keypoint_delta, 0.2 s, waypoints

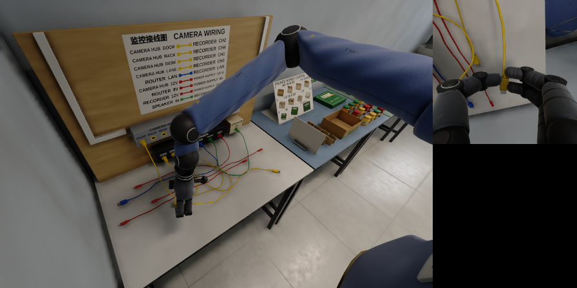R -96 695 390, -12 99 -7, 26 -4 -97, 6, tips 0 -17 159, 15 9 160, -15 15 161. Base. Camera 822, 4 68 74, 100 -6 0

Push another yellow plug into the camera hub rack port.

R480471541504499499491499510t500519488i500485491m500483491 B500500500
